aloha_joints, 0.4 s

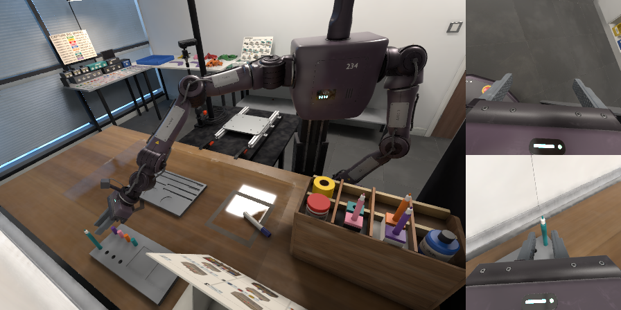R joints 84 75 -123 56 -11 -22 -51, 534 -807 1011, 51 -69 -50, -80 -60 0, 28. L joints 19 8 -124 50 -68 -44 125, 18 271 615, -20 66 -72, 71 60 36, 110. Torso joints 834. Base. Camera 906 -270 1576, -79 -13 -60, -9 99 -10
[0.331, 0.144, -2.166, 0.876, -1.181, -0.762, 2.178, 1.00, 1.468, 1.312, -2.141, 0.981, -0.192, -0.383, -0.885, 0.25, 0.834, 0.000, 0.000, 0.000]

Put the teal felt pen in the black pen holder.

[0.331, 0.144, -2.166, 0.876, -1.182, -0.762, 2.177, 1.00, 1.371, 1.197, -2.135, 0.783, -0.171, -0.284, -0.815, 0.25, 0.834, 0.000, 0.000, 0.000]
